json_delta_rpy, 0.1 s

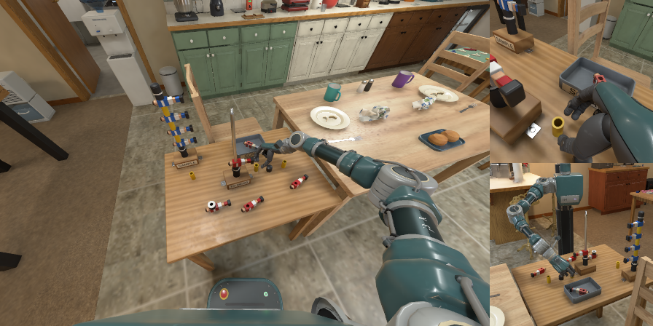R 616 -69 48, -26 40 -88, 84 54 0, 30, tips 15 23 124, 24 68 125, 6 69 125, -10 41 66, -22 39 59. Base. Head 0 51. Camera 130 -3 653, 62 1 -78, 1 -100 0

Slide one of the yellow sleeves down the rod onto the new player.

{"arm": {"position": {"x": -2.6, "y": 2.6, "z": -5.4}, "grip": 0.24, "index": {"index_x": 0.0, "index_y": -2.3, "index_z": -0.5}, "middle": {"middle_x": 0.0, "middle_y": -1.2, "middle_z": -0.3}}}
